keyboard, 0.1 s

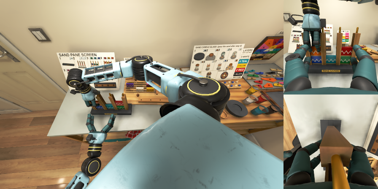R -296 532 309, -1 100 3, -2 -3 100, 23, tips 19 -19 131, 19 19 131, -19 20 131, -19 -19 131. L -223 511 197, 1 -9 100, 100 0 -1, 110, tips 19 63 131, 19 -63 131, -19 -63 131, -19 63 131. Base. Head -49 55. Camera 660, 0 82 57, 100 0 0

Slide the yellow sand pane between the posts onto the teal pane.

R> r5 x1 L> x1
